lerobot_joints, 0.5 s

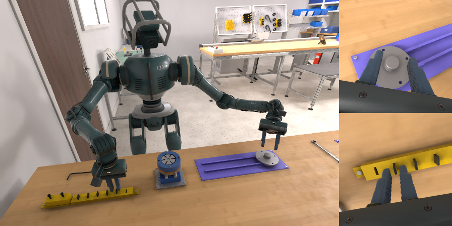R joints 69 23 -65 66 -115 96 37, 576 -174 47, 0 -1 -100, -1 -100 1, 15. L joints 8 46 27 77 -94 79 -62, 489 512 77, 68 -47 -56, -58 -82 -1, 42. Torso joints 404. Base. Camera 1036 -2 604, -87 10 -48, 13 99 -4
{"right_j1.pos": 68.8, "right_j2.pos": 23.5, "right_j3.pos": -64.7, "right_j4.pos": 65.5, "right_j5.pos": -114.8, "right_j6.pos": 96.4, "right_j7.pos": 36.7, "right_grip.pos": 14, "left_j1.pos": 8.4, "left_j2.pos": 46.0, "left_j3.pos": 26.5, "left_j4.pos": 76.9, "left_j5.pos": -94.2, "left_j6.pos": 79.0, "left_j7.pos": -62.0, "left_grip.pos": 38, "t1.pos": 403.5, "forward.pos": 0.0, "left.pos": 0.0, "turn_left.pos": 0.0}

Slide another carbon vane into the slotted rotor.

{"right_j1.pos": 67.8, "right_j2.pos": 23.2, "right_j3.pos": -65.1, "right_j4.pos": 65.0, "right_j5.pos": -115.3, "right_j6.pos": 95.1, "right_j7.pos": 36.5, "right_grip.pos": 14, "left_j1.pos": 8.4, "left_j2.pos": 46.0, "left_j3.pos": 26.5, "left_j4.pos": 76.9, "left_j5.pos": -94.2, "left_j6.pos": 79.0, "left_j7.pos": -62.0, "left_grip.pos": 38, "t1.pos": 403.5, "forward.pos": 0.0, "left.pos": 0.0, "turn_left.pos": 0.0}
